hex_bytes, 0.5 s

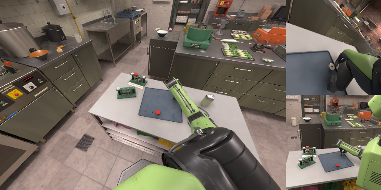R 301 628 512, 7 98 -16, 91 0 42, 19, tips 16 23 107, 17 71 108, 7 43 74, -10 40 66. Head -28 49. Camera 633, 0 75 66, 100 0 0

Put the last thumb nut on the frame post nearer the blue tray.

82F7A08077D67FC710CBB800800800800800800800800800800800800800800
